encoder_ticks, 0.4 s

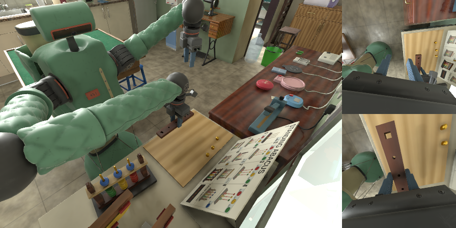R joints 114 23 -102 116 -72 79 10, 599 74 122, 0 0 -100, 98 -20 0, 34. L joints 142 61 -110 126 124 -97 122, 526 281 312, 0 0 -100, 86 -51 0, 44. Torso joints 450. Camera 877 -355 675, -41 58 -70, 81 58 0
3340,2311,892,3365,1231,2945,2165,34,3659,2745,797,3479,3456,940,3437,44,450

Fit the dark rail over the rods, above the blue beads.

3402,2439,914,3419,1292,3006,2136,0,3658,2746,796,3478,3456,940,3436,44,450
